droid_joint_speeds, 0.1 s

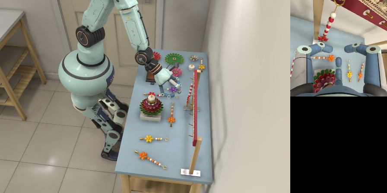R joints 27 17 131 -20 -27 101, 485 -222 181, 73 -24 -65, -26 -96 6, 33, tips 0 -25 133, 21 12 133, -21 12 133. Torso joints 273. Base. Camera 507 -1154 1145, -14 67 -73, 98 19 -1

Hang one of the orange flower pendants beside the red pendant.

[-0.03, 0.01, -0.25, 0.22, 0.78, -0.97, 0.77, 0.000, 0.000, 0.000, 0.000, 0.000, 0.000, 0.000, 0.000, 0.000, 0.000, 0.000, 0.000, 0.00]
